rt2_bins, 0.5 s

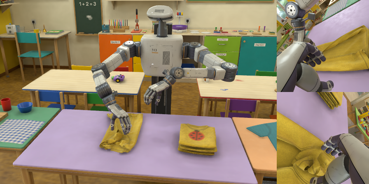R 732 -175 59, 22 -8 -97, 27 96 -2, 70, tips 15 4 125, 21 90 125, 4 89 125, -13 90 122, -28 91 108. L 520 -29 132, 13 -22 -97, -48 84 -26, 49, tips 15 -15 125, 21 -79 125, 4 -79 126, -13 -80 121, -27 -82 110. Camera 1933 89 752, -92 -13 -37, -13 99 -1

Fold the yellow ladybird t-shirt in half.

0 126 121 139 158 121 128 67 128 128 128 128 128 128 128 128 128 128 128 128 128 128 128 128 128 128 128 128 128 124 128 128 128 128 128 128 128 128 128 128 128 128 128 128 128
